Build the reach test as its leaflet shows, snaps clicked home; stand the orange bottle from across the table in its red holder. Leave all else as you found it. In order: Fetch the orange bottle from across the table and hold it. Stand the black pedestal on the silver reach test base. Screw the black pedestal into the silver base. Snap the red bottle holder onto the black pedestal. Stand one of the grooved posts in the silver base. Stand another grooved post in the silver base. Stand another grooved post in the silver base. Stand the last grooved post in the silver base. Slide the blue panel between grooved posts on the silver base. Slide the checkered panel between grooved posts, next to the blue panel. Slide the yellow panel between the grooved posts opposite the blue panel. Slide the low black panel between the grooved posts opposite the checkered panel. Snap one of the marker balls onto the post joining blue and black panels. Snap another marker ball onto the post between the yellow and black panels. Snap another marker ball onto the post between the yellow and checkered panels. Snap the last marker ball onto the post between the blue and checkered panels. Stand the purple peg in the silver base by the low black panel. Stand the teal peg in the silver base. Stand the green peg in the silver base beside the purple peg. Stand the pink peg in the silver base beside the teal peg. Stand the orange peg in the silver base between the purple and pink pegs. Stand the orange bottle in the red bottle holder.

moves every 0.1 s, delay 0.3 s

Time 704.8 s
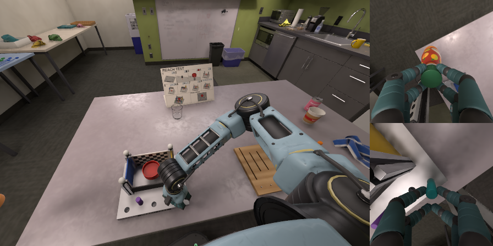C545 R492653287502600498587497451017t519485631i519517631m481507628r481493628e553570324 L346575274500600500528500596016t519516630i519484630m481487630r481512630e378546209

R502474499502500503500t500496500i500503500m500510502r500489502 Li507536476m508528483r508471483
R503462500m500507502r500493502e508478502 Li507536476m508528483r508471483
R506450505m500505501r500495501 Li507536476m508528483r508471483
R511441512500501500500m500503501r500497501 Li507536476m508528483r508471483
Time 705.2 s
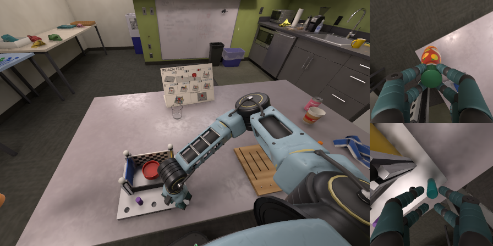C545 R492650287501600499587499451030t519477631i519523631m481516629r481484629e554568324 L346575274500600500528500596016t519516630i519484630m481487630r481512630e378546208

R518440522 Li507536475m508528483r508471483
R528446533 Li507536475m508528483r508471482
R537459543500501499500 Li507536476m508528483r508471483
R545473550500502500500m500501500 Li507536476m508528483r508471483
